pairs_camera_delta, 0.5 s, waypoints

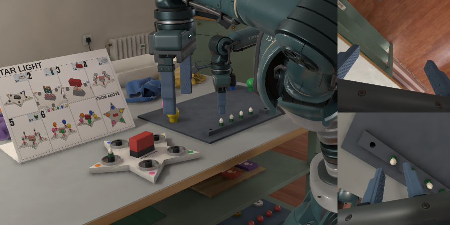R 173 -14 1516, 5 95 32, 1 -32 95, 32. L 17 -28 811, 5 95 32, -26 32 -91, 110. Base. Camera 562, -5 -95 -32

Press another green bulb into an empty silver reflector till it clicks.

R: position x=+1 y=+30 z=+9 rotation rx=+0.0 ry=+0.1 rz=+0.0 | L: position x=+0 y=+0 z=+0 | base forward=+0 left=+0 turn_left=+0.0
